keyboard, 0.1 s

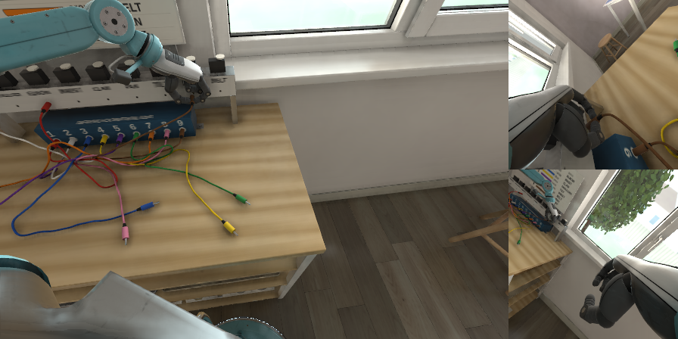R 401 192 105, -15 96 24, -26 -27 93, 10, tips 17 29 106, 18 65 107, 6 44 74. L -159 337 478, -3 99 13, -96 1 -27, 0, tips 18 -36 106, 20 -56 108, 7 -45 63. Base. Camera 447, 0 79 61, 100 0 0

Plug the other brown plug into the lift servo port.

L> d1 f2
